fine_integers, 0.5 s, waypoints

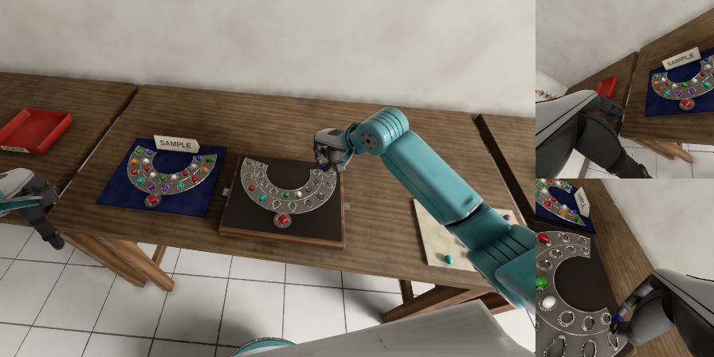R 519 -247 77, 1 0 -100, 96 28 1, 4, tips 15 32 124, 16 57 126, 6 44 72. L 413 302 199, 2 1 -100, -94 -34 -2, 96, tips 15 12 123, 21 -106 124, 4 -106 125. Base. Head -12 53. Camera 122 -15 594, 59 -13 -80, -21 -98 0
51929,-24664,7732,18813,25031,126,404,1513,3168,12425,1582,5738,12570,616,4408,7232,41264,30224,19929,-25565,17957,-125,9600,1519,1201,12309,2119,-10568,12423,407,-10622,12529,0,0,0,-2110,9253

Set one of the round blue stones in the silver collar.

52516,-23978,7025,17982,25587,266,65,1551,3396,12372,1588,5552,12513,611,4398,7210,41239,30213,19940,-25568,17961,-133,9600,1519,1201,12309,2119,-10568,12423,407,-10622,12529,2,1,0,-2113,9254
